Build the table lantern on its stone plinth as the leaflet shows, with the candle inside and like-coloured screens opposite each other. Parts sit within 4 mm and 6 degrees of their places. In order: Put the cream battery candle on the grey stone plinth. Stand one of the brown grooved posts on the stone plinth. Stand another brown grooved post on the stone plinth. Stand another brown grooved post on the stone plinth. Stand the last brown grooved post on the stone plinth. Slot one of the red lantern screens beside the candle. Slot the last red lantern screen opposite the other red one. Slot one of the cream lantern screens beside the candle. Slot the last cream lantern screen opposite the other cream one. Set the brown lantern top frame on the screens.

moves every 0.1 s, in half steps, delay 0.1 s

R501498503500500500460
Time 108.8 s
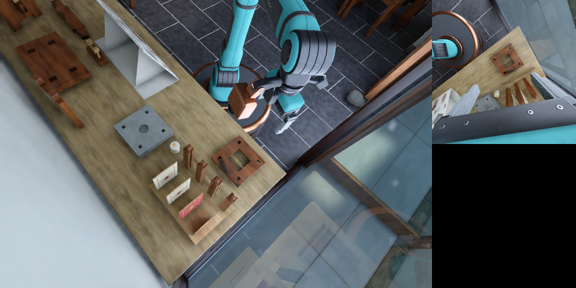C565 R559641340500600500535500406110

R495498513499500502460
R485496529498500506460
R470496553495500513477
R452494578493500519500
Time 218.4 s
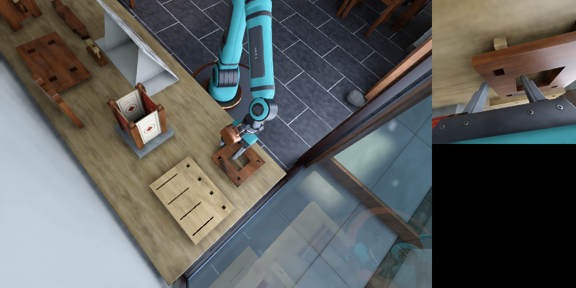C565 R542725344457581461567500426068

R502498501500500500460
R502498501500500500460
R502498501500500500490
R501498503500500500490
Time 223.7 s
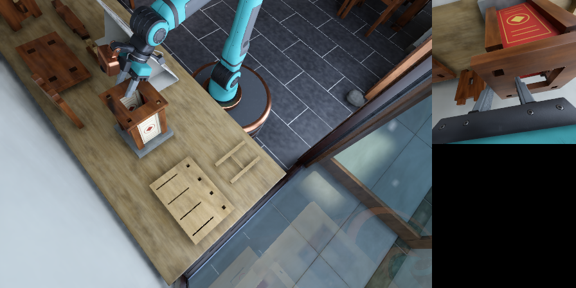C565 R444672372457581460568500427044

R502508501
R502514501
R502516501
R501518503
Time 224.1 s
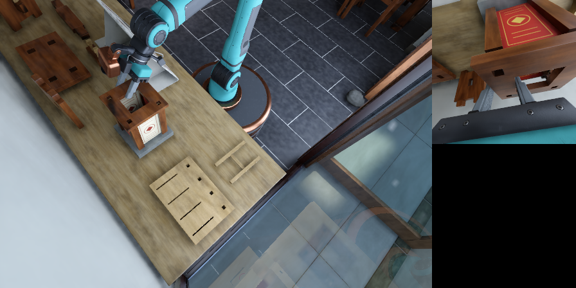C565 R444674372457581460568500427044

R501518503
R501516503
R502514501
hold
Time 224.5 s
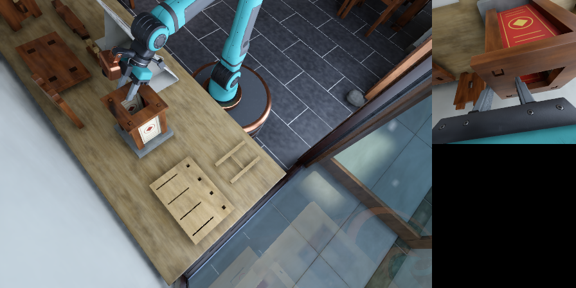C565 R444677372457581460568500427044

hold
hold
hold
R502498501500500500524
hold
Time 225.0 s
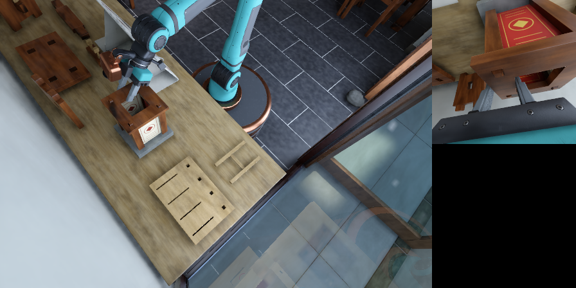C565 R444678372457581460568500427044

hold
hold
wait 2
R506484506
R509468508
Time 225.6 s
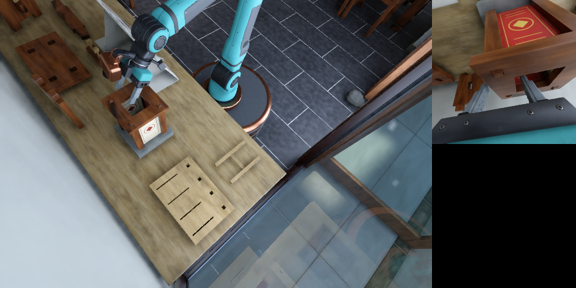C565 R444678372457581460568500427068

R516440516
R523420523
R539410536
R551410549
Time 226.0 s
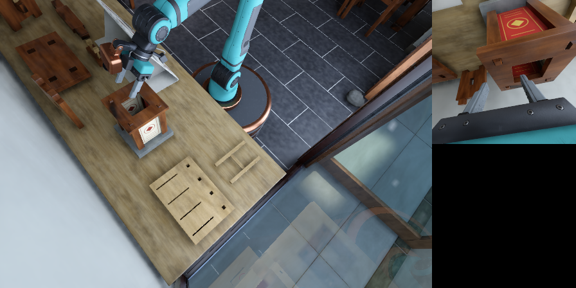C565 R447669374457581460568500427068

R558422554
R555434551
R544452542
R532466531
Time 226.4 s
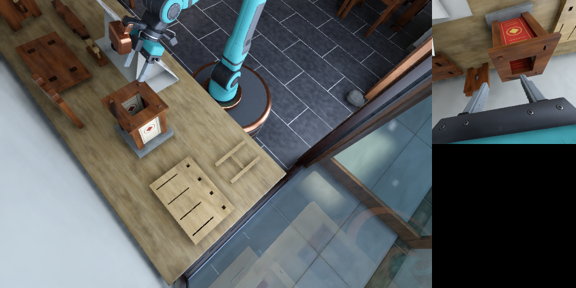C565 R455658382457581460568500427068

R519480518
hold
hold
hold
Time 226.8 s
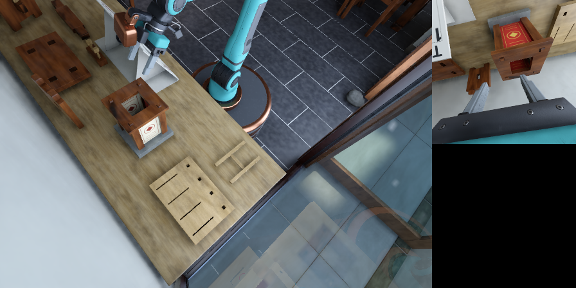C565 R458655385457581460568500427068

hold
hold
hold
hold
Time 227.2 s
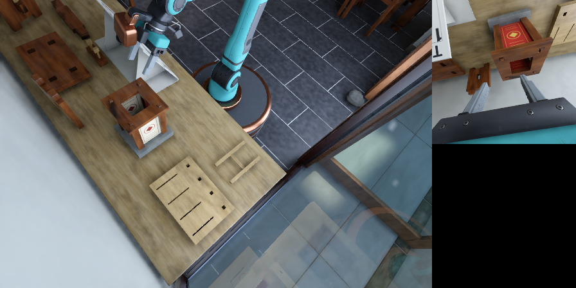C565 R458655385457581460568500427068

hold
hold
hold
hold
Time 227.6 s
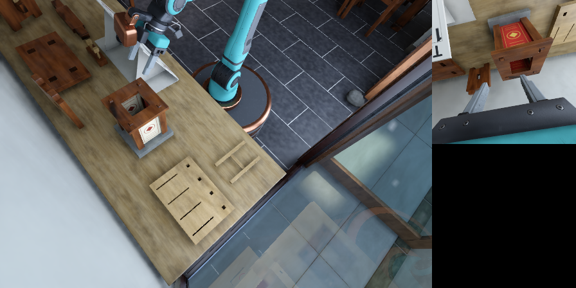C565 R458655385457581460568500427068

done
